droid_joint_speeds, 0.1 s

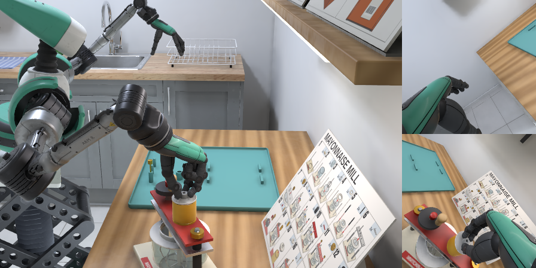R joints 136 106 -84 75 97 -99 -42, 314 -663 217, 2 -1 -100, 97 26 2, 8, tips 15 35 124, 24 57 125, 6 59 125, -10 43 56, -22 42 51. L joints 95 67 -42 86 86 -96 -3, 529 395 294, 0 1 -100, -94 34 1, 96, tips 15 12 123, 21 -106 124, 4 -106 125, -13 -107 122, -28 -104 102. Torso joints 203. Base. Camera 107 -1458 640, 28 90 -35, 96 -29 0

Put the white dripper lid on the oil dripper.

[0.00, 0.00, 0.00, -0.01, 0.00, 0.00, -0.01, 1.00, 0.000, 0.000, 0.000, 0.000, 0.000, 0.000, 0.000, 0.000, 0.000, 0.000, 0.000, 0.000, 0.000, 0.000, 0.000, 0.00, 0.00, 0.00, 0.01, 0.00, 0.00, 0.01, 0.00, 0.000, 0.000, 0.000, 0.000, 0.000, 0.000, 0.000, 0.000, 0.000, 0.000, 0.000, 0.000, 0.000, 0.000, 0.000, 0.000, 0.000, 0.000, 0.00]
